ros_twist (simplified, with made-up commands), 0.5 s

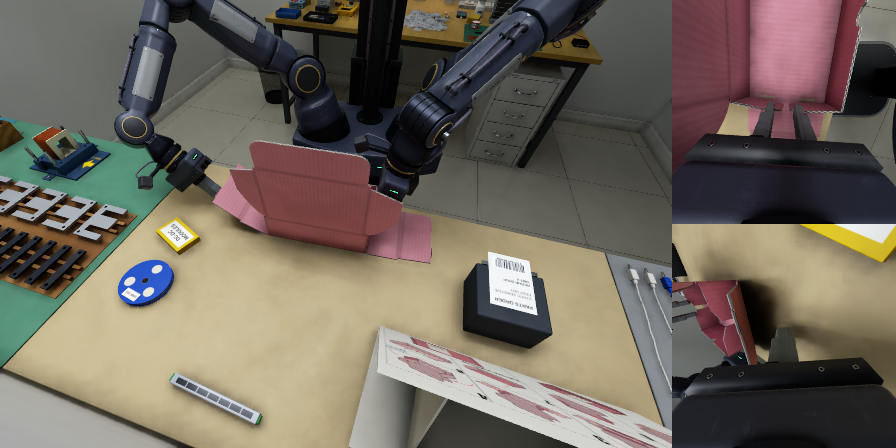R 420 -335 26, 4 68 -73, -4 -73 -68, 0. L 446 41 72, 4 -25 -97, -100 8 -6, 27. Base. Camera 906 7 554, -64 -8 -76, -14 99 2

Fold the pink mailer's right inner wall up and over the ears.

right_twist: {linear: {x: 0.000, y: 0.000, z: 0.000}, angular: {x: 0.00, y: 0.00, z: 0.00}}
right_gripper: {position: 0.000}
left_twist: {linear: {x: -0.002, y: -0.025, z: -0.008}, angular: {x: 0.01, y: 0.00, z: 0.00}}
left_gripper: {position: 0.032}
cmd_vel: {linear: {x: 0.000, y: 0.000}, angular: {z: 0.000}}
